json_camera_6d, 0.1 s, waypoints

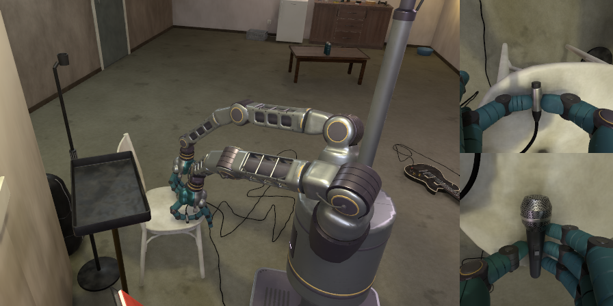R -279 213 2161, -13 81 57, -97 -22 9, 25, tips 0 -29 231, 37 26 235, 0 24 235, -37 22 234. L -239 366 1959, -25 81 53, -95 -9 -31, 11, tips 0 21 207, 37 -133 229, 0 -18 209, -37 -142 225. Camera 1794, 4 -86 -51
{"right": {"position": [-0.279, 0.213, 2.161], "rotation": [-0.200, 0.539, -0.818, -0.971, -0.221, 0.092], "gripper": 0.025, "thumb": [0.000, -0.029, 0.231], "index": [0.037, 0.026, 0.235], "middle": [0.000, 0.024, 0.235], "ring": [-0.037, 0.022, 0.234]}, "left": {"position": [-0.239, 0.366, 1.959], "rotation": [0.203, 0.580, -0.789, -0.948, -0.086, -0.307], "gripper": 0.011, "thumb": [0.000, 0.021, 0.207], "index": [0.037, -0.133, 0.229], "middle": [0.000, -0.018, 0.209], "ring": [-0.037, -0.142, 0.225]}}

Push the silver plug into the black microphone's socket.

{"right": {"position": [-0.278, 0.178, 2.140], "rotation": [-0.190, 0.537, -0.822, -0.972, -0.222, 0.080], "gripper": 0.011, "thumb": [0.000, -0.006, 0.223], "index": [0.037, 0.015, 0.231], "middle": [0.000, 0.012, 0.231], "ring": [-0.037, 0.011, 0.230]}, "left": {"position": [-0.238, 0.333, 1.939], "rotation": [0.204, 0.581, -0.788, -0.946, -0.090, -0.311], "gripper": 0.000, "thumb": [0.000, 0.009, 0.200], "index": [0.037, -0.125, 0.232], "middle": [0.000, 0.001, 0.198], "ring": [-0.037, -0.142, 0.224]}}
